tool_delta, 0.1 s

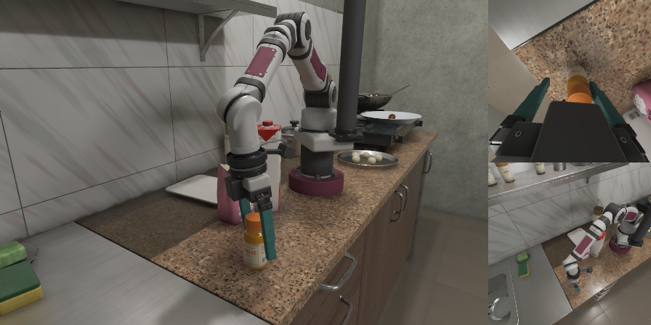R 23 306 533, 13 99 6, -40 0 92, 80. Camera 1168, 0 28 96, 100 2 0

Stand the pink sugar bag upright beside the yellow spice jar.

R500502461500500499500
